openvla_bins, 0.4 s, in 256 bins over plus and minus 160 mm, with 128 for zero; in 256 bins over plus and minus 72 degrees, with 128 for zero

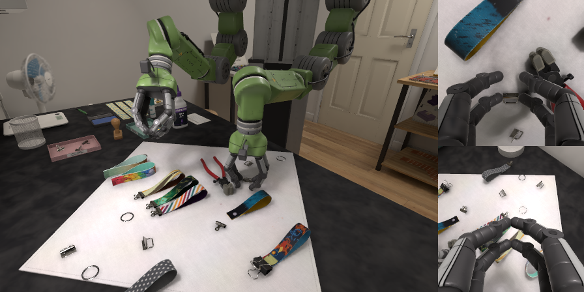R -157 -35 596, -6 98 -19, -99 -5 9, 0, tips 18 -6 146, 18 7 146, -18 6 146, -18 -7 146. L 73 94 682, 0 89 46, -96 -13 26, 21, tips 18 18 146, 18 -19 146, -18 -20 146, -18 20 146. Base. Camera 414, 0 -89 -46

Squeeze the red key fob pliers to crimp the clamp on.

128 128 128 128 128 128 0 128 128 128 128 128 128 128 128 128 128 128 128 128 113 120 128 128 128 43 128 128 128 128 128 128 128 128 128 128 128 128 128 128 128
